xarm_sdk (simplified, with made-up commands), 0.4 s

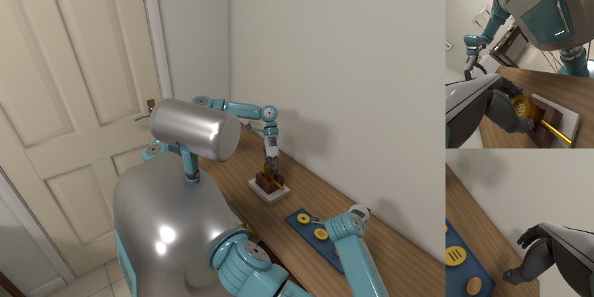R 518 -273 967, 33 -2 -94, 93 18 32, 65, tips 15 7 125, 21 87 125, 4 86 125. L 511 119 958, 0 -1 -100, 45 89 0, 50, tips 14 -14 124, 22 -77 125, 4 -80 125. Base. Camera -109 -479 1676, 44 68 -59, 83 -56 -3
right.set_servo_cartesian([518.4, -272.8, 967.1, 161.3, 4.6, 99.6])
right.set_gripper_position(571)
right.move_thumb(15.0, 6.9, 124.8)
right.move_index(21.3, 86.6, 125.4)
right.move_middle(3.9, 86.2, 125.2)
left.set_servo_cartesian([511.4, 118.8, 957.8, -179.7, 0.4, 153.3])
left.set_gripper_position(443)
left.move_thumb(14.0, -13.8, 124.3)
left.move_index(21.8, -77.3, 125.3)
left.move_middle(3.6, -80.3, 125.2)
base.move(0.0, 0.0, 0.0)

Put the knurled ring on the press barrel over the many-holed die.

right.set_servo_cartesian([518.6, -272.8, 967.1, 161.3, 4.6, 99.6])
right.move_thumb(15.1, 7.0, 124.7)
right.move_index(21.2, 86.3, 125.5)
right.move_middle(4.0, 85.6, 125.2)
left.set_servo_cartesian([513.5, 121.4, 955.6, -180.1, 0.2, 109.4])
left.set_gripper_position(314)
left.move_thumb(17.2, -47.6, 116.3)
left.move_index(20.4, -55.1, 120.2)
left.move_middle(4.0, -68.2, 122.6)
base.move(-0.1, -0.1, 0.0)
